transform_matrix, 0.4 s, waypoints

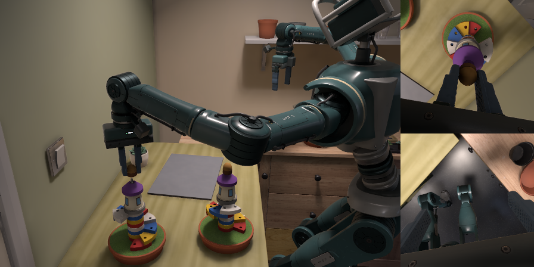R 361 -208 298, 0 0 -100, 0 -100 0, 110. L 400 587 243, 0 0 -100, 55 84 0, 23. Base. Camera -192 1098 649, 55 -74 -38, -81 -59 -1
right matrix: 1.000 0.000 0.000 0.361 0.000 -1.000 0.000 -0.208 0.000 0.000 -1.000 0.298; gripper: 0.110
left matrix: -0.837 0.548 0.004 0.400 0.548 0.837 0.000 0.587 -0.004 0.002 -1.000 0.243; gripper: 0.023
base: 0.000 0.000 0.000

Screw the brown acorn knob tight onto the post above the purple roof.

left matrix: -0.978 0.207 0.005 0.401 0.207 0.978 0.003 0.586 -0.004 0.004 -1.000 0.244; gripper: 0.015
